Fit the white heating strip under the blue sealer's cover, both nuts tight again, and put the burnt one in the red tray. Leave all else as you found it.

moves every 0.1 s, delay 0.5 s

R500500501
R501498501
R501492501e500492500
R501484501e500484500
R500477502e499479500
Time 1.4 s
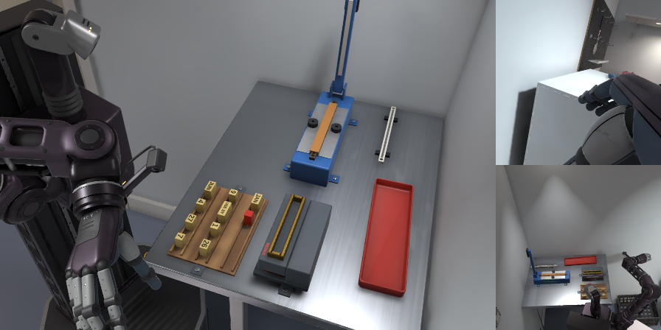C543 R462620315546575453480457412081t513490603i518589604m503590605r489590602l476588586e379595355

R500474502e499478500
R500474501e499477500
R500475501e500477500
R501476501e500478500
R501478501e500479500
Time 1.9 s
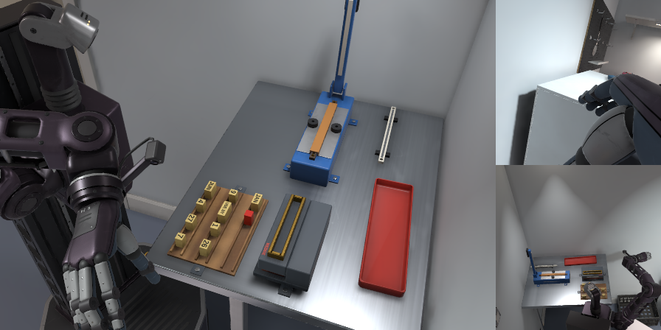C543 R463614315546575453480458412081t513490603i518589604m503590605r489590602l476588586e379589355

R501480501e500479500
R500479501e499479500
R500478501e499479499
R500483501e500479498
R501491501e500485498
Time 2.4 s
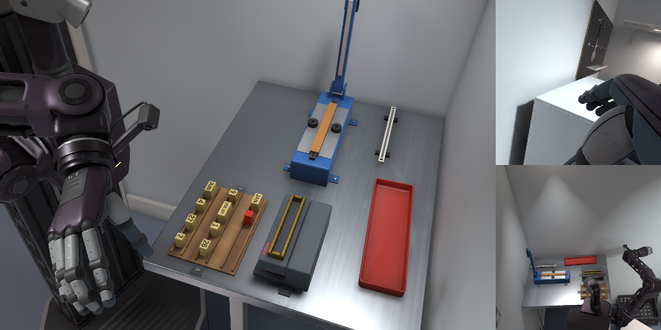C543 R463602315546575453480457412081t513490603i518589604m503590605r489590602l476588586e379580355

R501497501
hold
hold
hold
hold
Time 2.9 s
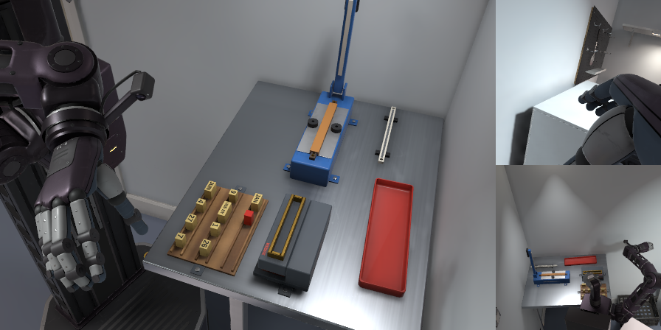C543 R462592315546575453480457412081t513490603i518589604m503590605r489590602l476588586e379567355

B500502504
B499508513
B498516525
B496524538
B495530550
B494536560
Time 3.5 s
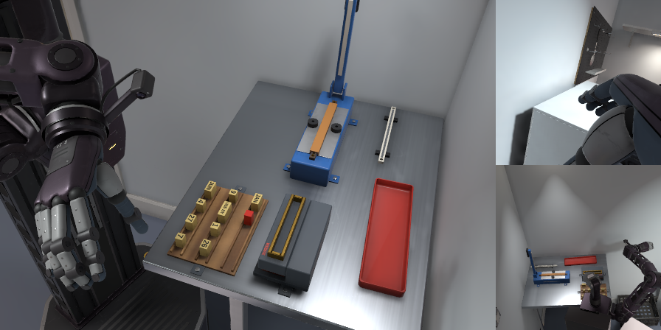C543 R463592315546575453480458412081t513490603i518589604m503590605r489590602l476588586e380567355

B493541567
B493544571
B492546575
B491546577
B491546576
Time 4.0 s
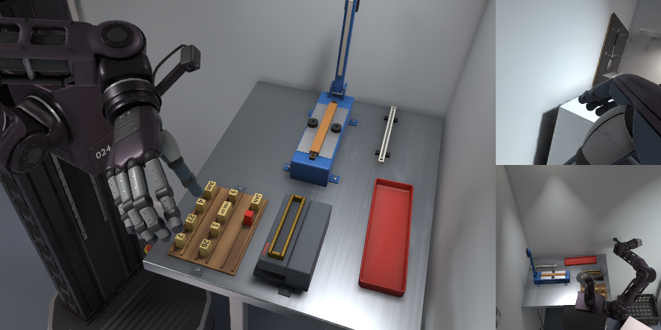C543 R484592336552575460492458410081t513490603i518589604m503590605r489590602l476588586e399567366

B492543571
B493539565
B494534556
B496529547
B497522536
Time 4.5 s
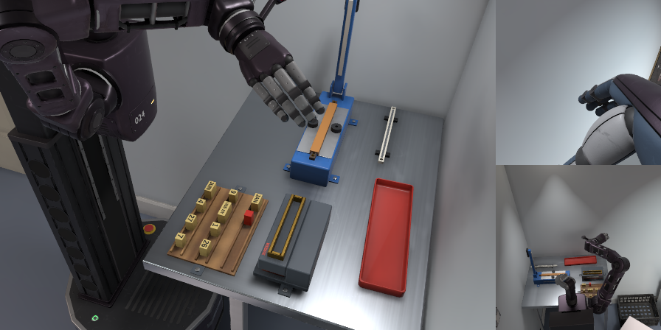C543 R519592387561576475517457411081t513490603i518589604m503590605r489590602l476588586e429567393

B498515525
B499507511
hold
hold
hold
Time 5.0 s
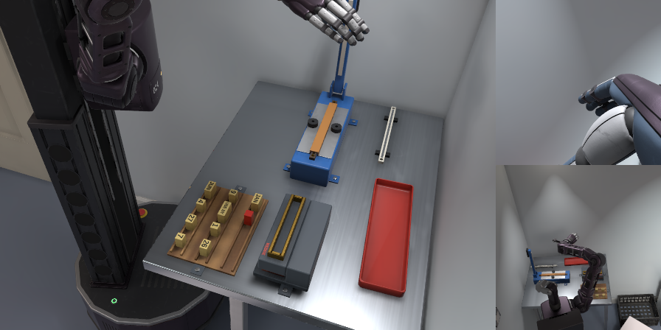C543 R535592433565575489535457417081t513490603i518589604m503590605r489590602l476588586e445567417

hold
hold
hold
hold
hold
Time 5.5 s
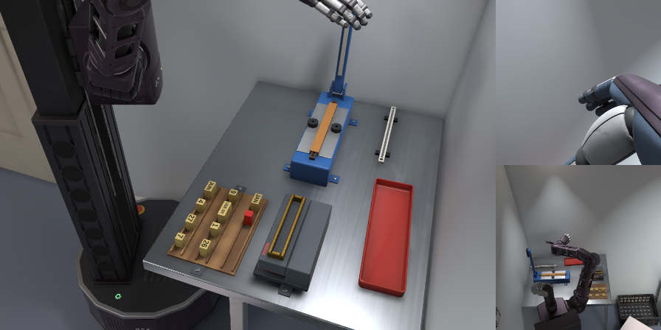C543 R536592439565575491538458418081t513490603i518589604m503590605r489590602l476588586e446567419

hold
Ri501500500r500487501l500496502
Ri502500500m501500500r500463494l502476506
Rm502500500r502447471l505451493
Rr502459456l506450469
Rr502483463l504471462
Rr501497483l501493471
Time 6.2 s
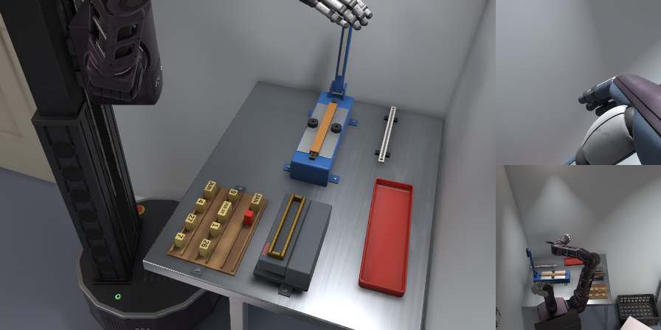C543 R536592439565575491538457418081t513490603i518589604m503590605r489587603l476587586e446567419

Rl500500490
Rr500500498l500500496
R500501502501500500500r500500496l500501498
R500505505504499501500l500501498
R500511509508497503500e501502497
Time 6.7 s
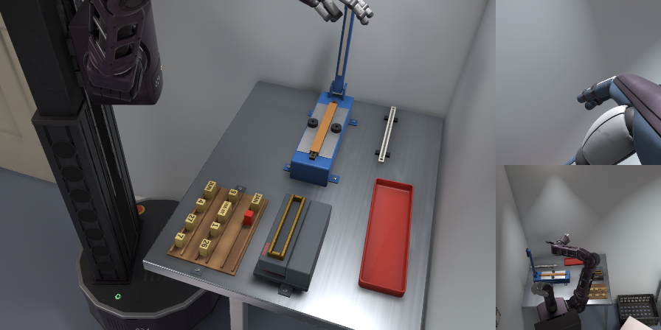C543 R536592439565575491538457418081t513489603i520589604m505590605r492534559l482532555e446567419

R499517513513496504500e501503496
R498523519519496505500e501504494
R496528525525495507500e503506491
R494530531531495509500e503507489
R491529537536495510500e503509488
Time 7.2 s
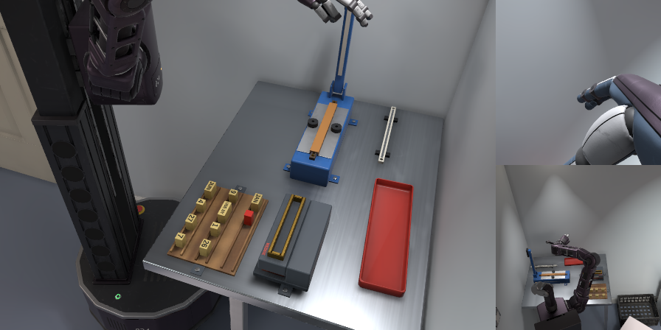C543 R536595441564577497540463416081t513489603i520589604m505590605r492534556l482533550e447568419

R487526542541497512500e503510487
R483521547546499514500e504512486
R481512550550502516500e504513484
R480503550555505518500e504515483
R481492546558508520500e503516482
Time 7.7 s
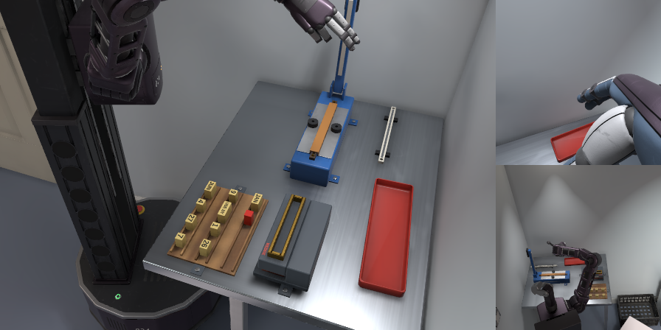C543 R534609456552576539549511414081t513489603i520589604m505590605r492534556l482533550e448571415

R484482540559511523500e503517482
R489473531560515527500e503519482
R496468519560518530500e503520481
R503466506560521533500e502521481
R510470493559523536500e501521482
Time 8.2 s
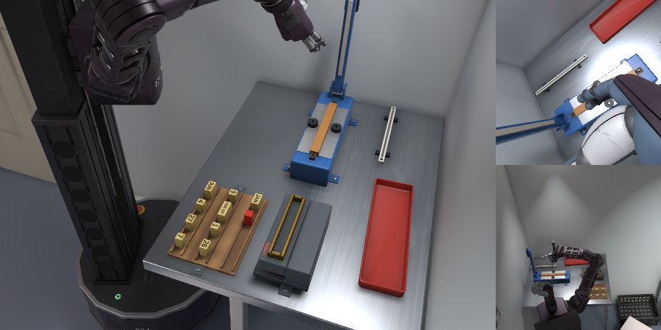C543 R524612481540528587530586459081t513489603i520589604m505590605r492534556l482533550e450577408

R516478482557524538500e501522483
R520488473555526540500
R521500466551526541500
R519513462548526542500e498521485
R514524463543525542500e497520486
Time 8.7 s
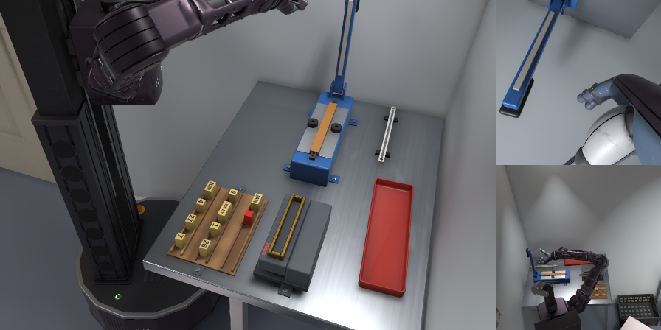C543 R523597489567473569485586548081t513489603i520589604m505590605r492534556l482533550e451584401

R508534465539525541500e496518488
R501540469534524540500e496517489
R495542473530522539500e495516490
R489543478526520537500e495514492
R485541483522518533500e495512493
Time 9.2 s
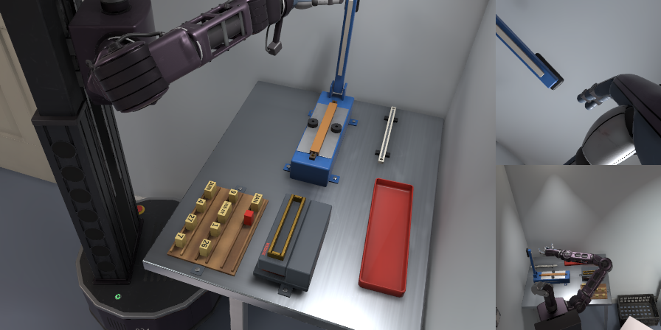C543 R535598469599509505496489599081t513489603i520589604m505590605r492534556l482533550e451596392

R482537488518516530500e496511494
R481532492514514527500e497510495
R482525494511511522500
R484519496508508517500
R487514498506506513500
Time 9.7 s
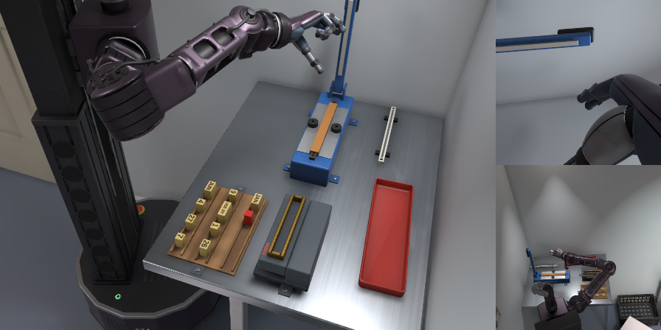C543 R531622454569571492552458574081t513489603i520589604m505590605r492534556l482533550e448604387

R492509500503504508500
R497504501501502504500
R499501501
hold
hold
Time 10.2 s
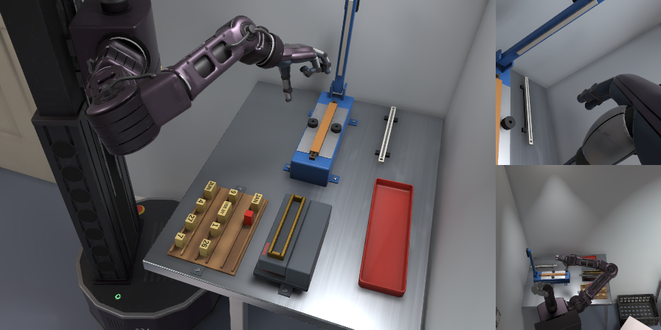C543 R521635451538593498578469555081t513489603i520589604m505590605r492534556l482533550e447608385

hold
hold
R500499502
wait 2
R505504504500500502500t500502501i500498501m500498500
R511510508500500504500t500512501i500485501m500488500
R516515511500500506500t500511501i500486501
R519517512500500507500t500513500i500489500m500488500
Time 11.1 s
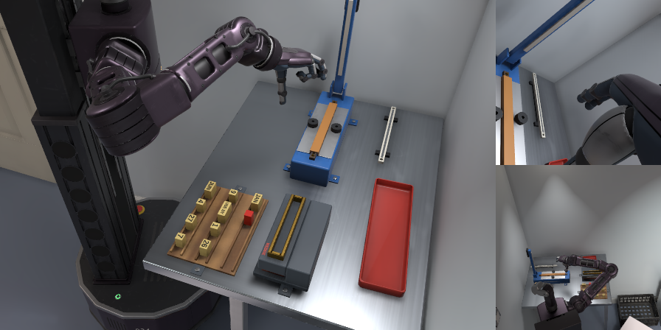C543 R520636451534594499580472553081t513489603i520589604m505590605r492534556l482533550e447608385

R520518513500500507500t500511500i500491500m500488500
R520519513501500507500t500513500i500489500m500488500
R520519513501500508500t500507500i500490500m500488500
R520518513500500508500t500505500i500495500m500495500
R520518513500500507500t500503500i500497500m500496500
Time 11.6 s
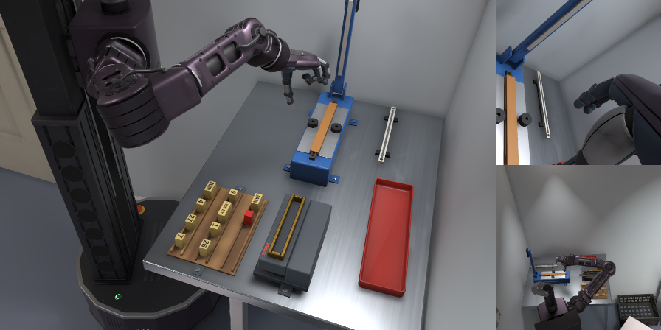C543 R525641454528596499582477553065t513500605i520575606m505579605r492534556l482533550e454604390

R520519513500500507500t500503500
R520519513501500507500t500501500m500499500e524501519
R519518513501500507500t500509499i500495499m500495499r500500499l500500499
R517515511500500506500t500501500i500499500m500499500r499500500l501500500
R513512509500500504500t500501500i500501500r499500500
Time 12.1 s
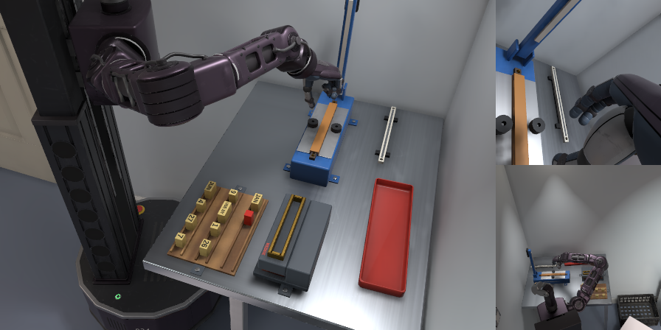C543 R534650460515599499584488553039t513512605i520564606m505564605r492534556l482533550e465602397

R507507505500500502500m500502500r500500501
hold
hold
hold
R499499501500500500500
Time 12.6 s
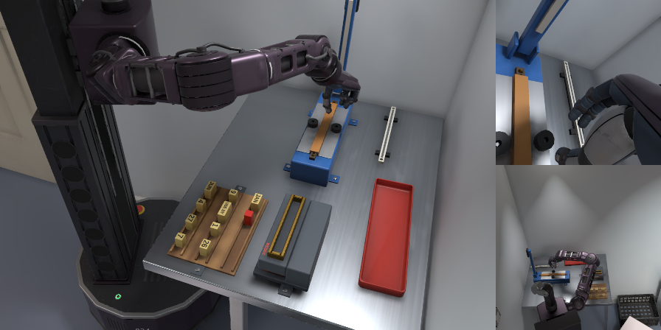C543 R545660466501600500585499553030t513518604i520560605m505560605r491534555l482533550e479604408

R499501501
R499508501
R498515501500499500500
R498518502
R498516501
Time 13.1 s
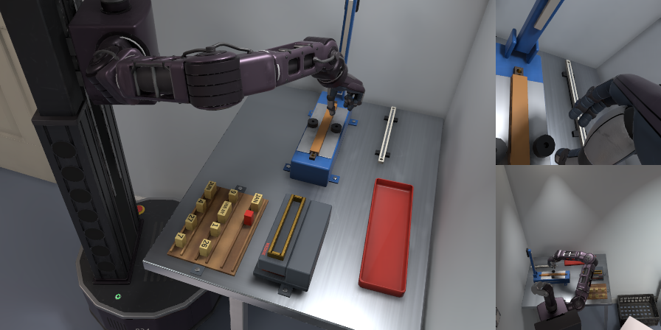C543 R546662467500600500585500553033t513517604i520562606m505562605r492534556l483533550e479605408

R498515501
R498515501
R499513501
R499510501t500505500i500494500m500496500
R499506501
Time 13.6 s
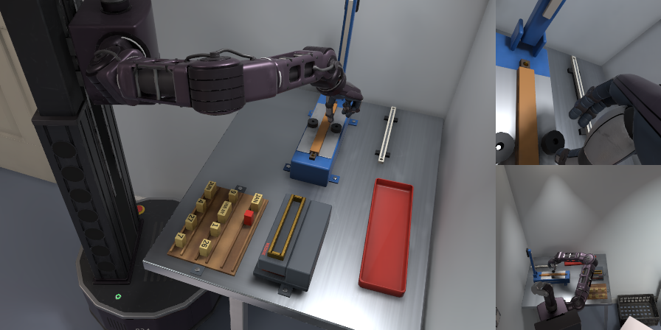C543 R546668467500600500584500554033t513517604i520562606m505562605r492534556l483533550e481608408

R499503501t500505500i500494500m500496500
Rt500504500i500496500m500496500
R500500501t500504500m500496500
R500500501t500504499i500496499m500499500r500500499
Rt501512496i499493497m500496498r500500498l500500498
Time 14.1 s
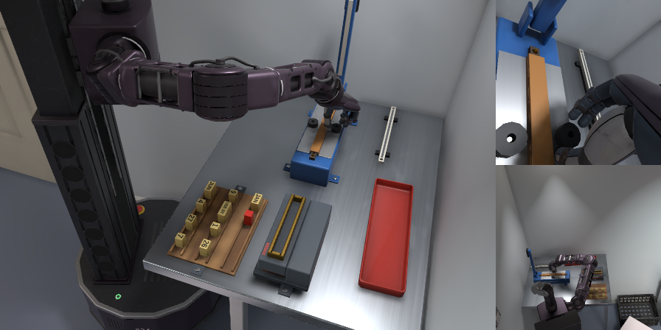C543 R546674467500600500584500554028t513519604i520559606m505560605r492534556l483533550e482610408

R499500501t502520493i499490497m500493497r500500497
R499500501500491500500t502521493i499489497m500492497
R500499501500475500500t502522493i498488497m500491497r500500498l501500498e501524492
R500500501500463500500t502522492i498487496r500500498
R499500501500457500500t502524491m499491497r500500498l501500498
R499500501500456500500t502525490i498486495m499490496r500500498l500500498
R499500501500455500500r500500498l500500498
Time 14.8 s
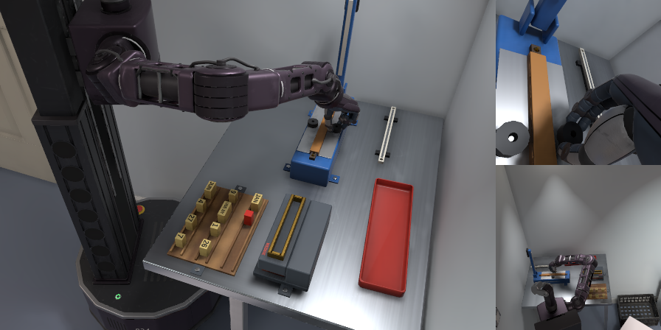C543 R546675467500600500584500554019t513523604i520555605m505556604r492534554l482533549e482611408

R499500501501464499500t502523491i498487495m500491496r500500498l500500498
R499500502501480499500t502521492i498488496r500500498
Rt502520493i498489496m501493497r500501498l500501499
R499499501499499500500l500501499
Rt501519494i498490497
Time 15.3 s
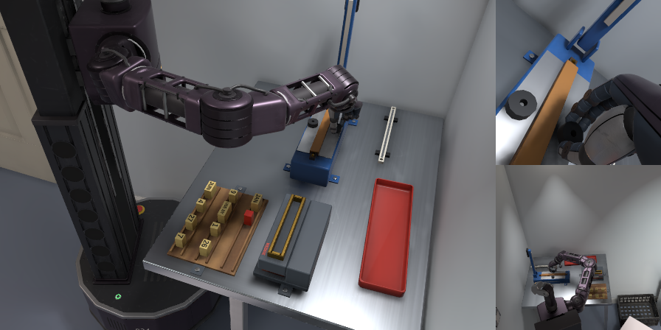C543 R546675467499600500531500595018t513524604i521554605m504555605r492533551l483533546e487627410

Rr500501499l500501499
Rt502520493
hold
Rt502517495i498491497m499494498r499501499
Rt502518494i498490497m499493498
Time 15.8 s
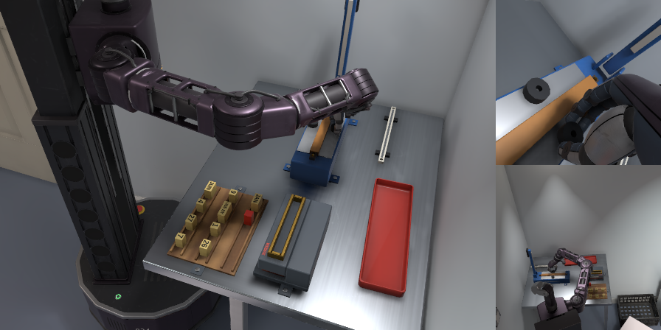C543 R546675467499600501506499600018t513524604i521554605m505555604r492534548l482534544e489629413

Rt502519494i498489497
R499500501r500501500
Rt503520493m500492497
Rm500493497
Rt502515495i498491497m500494498
R499500501500499500500t501506499i499497499m500498499
R499500501500497500500t500499500i500501500m500501500
R499499501t500497500i500503500m500503500
Rt500496500i500505500m500505500
R499495501t500494500i500508500m500507500r500500501l500498502
R499492501499502500500i500506500m500504500r500497503l500498504
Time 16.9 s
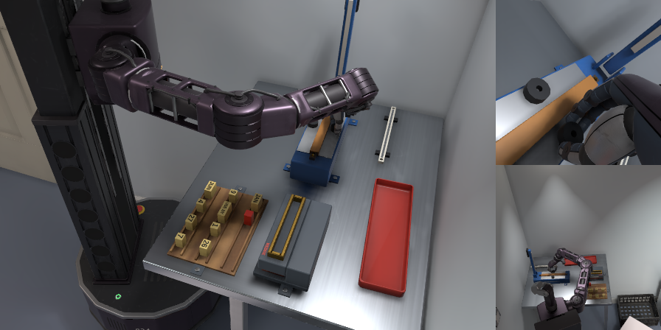C543 R545675467499600501505499600019t513523604i520554606m505555605r492536547l482535543e489629413

R499493501499516500500t500497500i500503499r500497504l500498505e491489489
R499497500499532499500r500499505l500500502e484484480
R499498500500541499500i500499500r500500504l501500501
R498499501501541500500r500500503l501500501
R494499506501528500500l501499502
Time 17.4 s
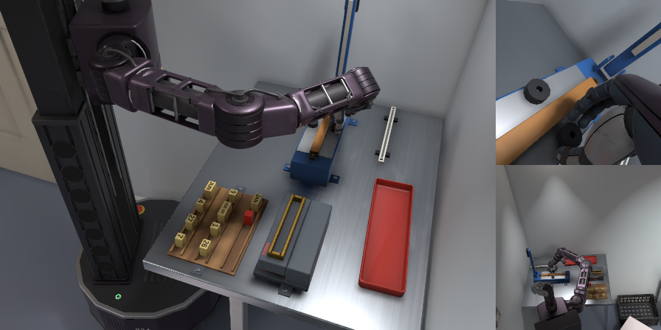C543 R545673467499600500504500600033t512517604i520562606m505562605r492535548l482533545e489628413

R491499510r500500502l500500501
R497503505l500500501e500496501
R506508497
R514507496l500500501
R517504501
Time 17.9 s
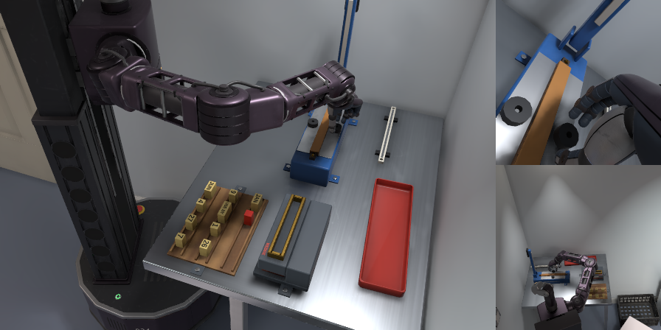C543 R545673467500600500557500582034t512516604i520562605m505562605r492534554l482533548e483621406

R516501509
R513500514t500502500
R506499518t501506500
R498499521t503509500
R489498517t507510500
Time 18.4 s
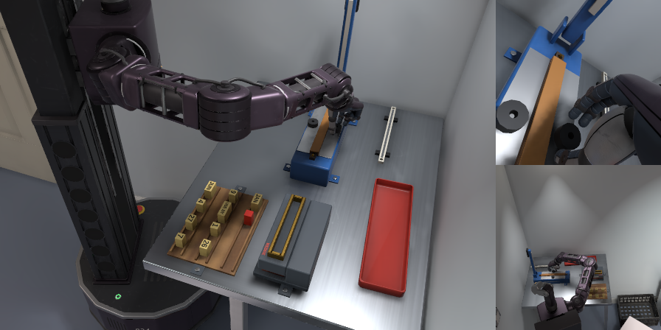C543 R548675468499600500560500580035t512515604i520562605m505562605r492534555l482532550e484620408

R481498509t513510500
R477495498t515503501e489491487
R479493489t511496501e486490484
R490497483t505495501
R502504480t499495501
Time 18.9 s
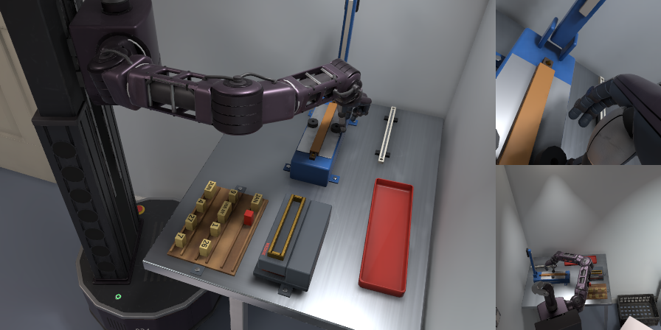C543 R551675475500600500560500580031t502518603i520562605m505562605r492534556l482532550e488620413

R512506487t495496501
R516505498t493496501
R517503508t494497500
R514500514
R507499519t498505499
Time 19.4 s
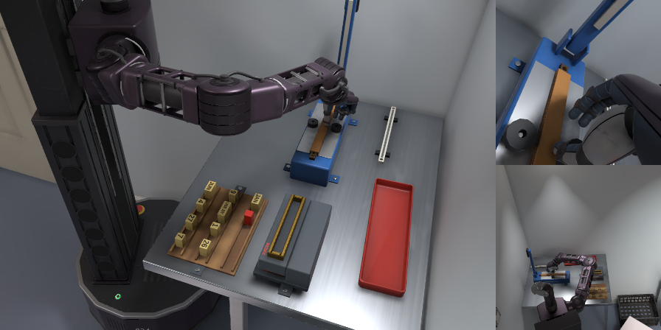C543 R545674469500600500560500580029t519520604i520562605m505562605r492534556l482532550e483618407

R499499522t501508499
R489498516t505510500
R482497509t511510500
R480495504t514504501e493490493
R484494502t513496502
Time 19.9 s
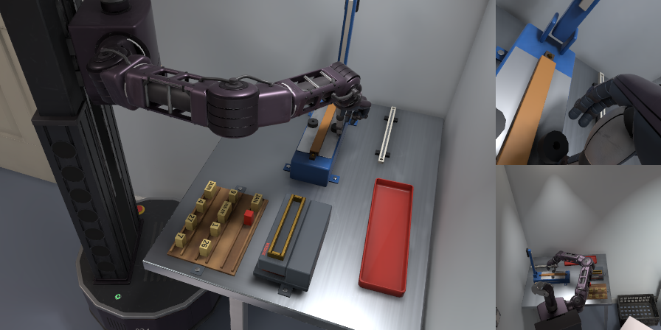C543 R552676471499600500560500580040t506509604i520562605m505562605r492534556l482532550e488621412

R492495502t507494501
R497497502t500495501
R499499502t497496501
hold
Rt498499500
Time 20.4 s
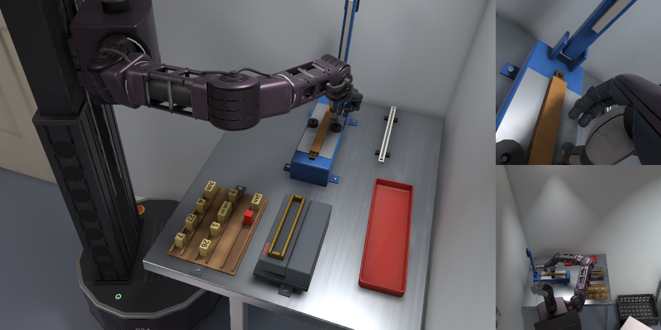C543 R546674476500600500560500580028t514522604i520562605m505562605r492534556l482532550e486617411

R497499497
R492498489
R493499482
R501504480
R510507486
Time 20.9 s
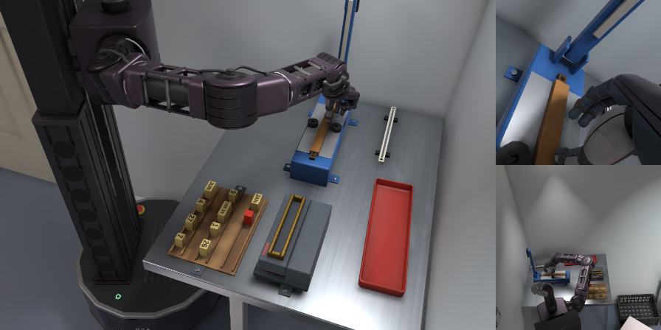C543 R545673476500600500560500580033t513517605i520562605m505562605r492534556l482532550e486617411

R516506496
R517503505
R515500511
R510499516
R503500521t501508500e508495513
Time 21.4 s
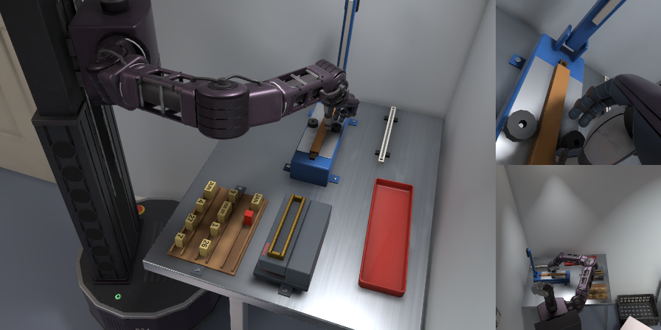C543 R546675468500600500560500580033t513517605i520562605m505562605r492534556l482532550e483619407

R494499520t504511500
R485498513500501500500t509512500
R479497504t515509500
R477494494t514500501
R483495486t509494501
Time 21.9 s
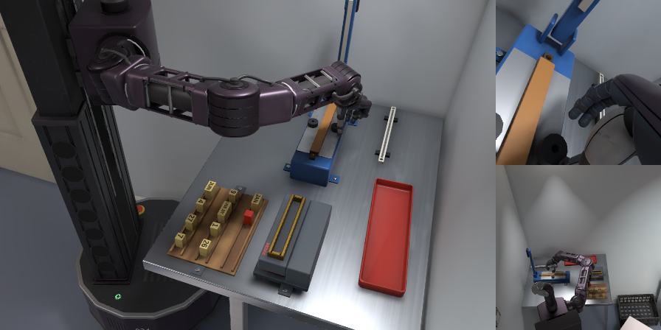C543 R552676472500600500560500580040t505509604i520562605m505562605r492534556l482532550e488620413

R496501481t502494501
R507505483t497494501
R514505493t495496501
R517504503t494496500
R516501511t496499500
